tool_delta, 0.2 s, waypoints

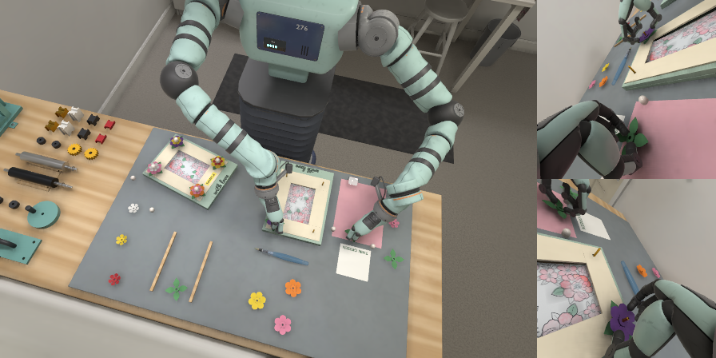R 52 876 325, 0 100 -1, 27 -1 -96, 21, tips 14 16 90, 13 62 92, 5 37 57. L 294 893 298, 0 100 0, 77 0 63, 5, tips 14 -27 91, 15 -53 92, 5 -36 58. Base. Camera 911, 3 88 47, 100 -4 0

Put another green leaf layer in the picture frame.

R500500478500500500506t498496500i499505499m500500501 L551508446500500502495t501495498i501503498m500500498 B500500500
